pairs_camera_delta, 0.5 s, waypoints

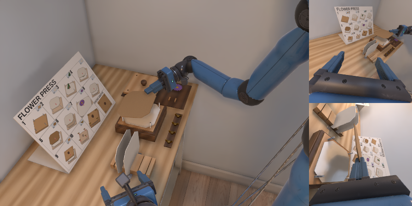R -25 -47 1192, -81 54 -22, -27 -68 -68, 2. L -85 218 761, -38 -17 91, 89 -32 32, 94. Base. Camera 1757, 0 -72 -69

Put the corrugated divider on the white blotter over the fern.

R: position x=+16 y=+7 z=+50 rotation rx=+8.2 ry=-9.0 rz=+8.2 grip=-1 | L: position x=+0 y=+0 z=+0 | base forward=+0 left=+0 turn_left=+0.0
